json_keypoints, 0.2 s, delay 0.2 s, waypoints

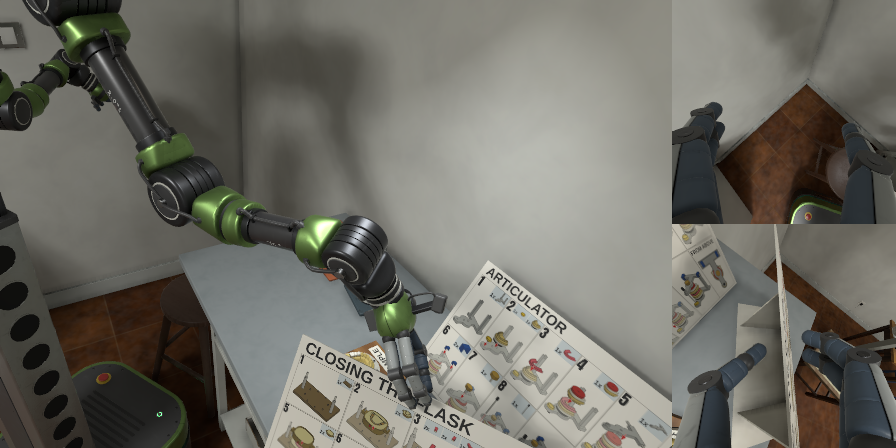R 16 -941 269, -36 -64 -68, -88 1 47, 39, tips 0 -28 146, 12 28 147, -12 28 147. L 611 415 182, 57 20 -80, 21 -97 -9, 126, tips 0 75 145, 12 -74 147, -12 -74 147. Base. Camera -459 -999 849, 75 36 -56, 48 -87 9
{"right": {"points": [59.6, -864.9, 350.8, 42.1, -941.7, 255.5, -10.0, -941.3, 283.0], "thumb": [0.0, -28.4, 145.7], "index": [11.5, 27.6, 146.7], "middle": [-11.5, 27.5, 146.8]}, "left": {"points": [542.1, 391.1, 277.9, 626.1, 343.6, 175.8, 595.1, 485.8, 188.7], "thumb": [0.0, 75.2, 145.4], "index": [11.5, -74.1, 146.5], "middle": [-11.5, -74.1, 146.5]}, "base": [0.0, 0.0, 0.000]}

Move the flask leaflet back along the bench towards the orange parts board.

{"right": {"points": [47.1, -865.8, 330.4, 30.0, -942.7, 235.2, -22.2, -942.4, 262.6], "thumb": [0.0, -27.9, 145.1], "index": [11.5, 27.7, 146.1], "middle": [-11.5, 27.8, 146.8]}, "left": {"points": [541.6, 390.6, 278.4, 625.7, 343.0, 176.4, 594.6, 485.2, 189.1]}, "base": [-0.2, -0.3, 0.000]}
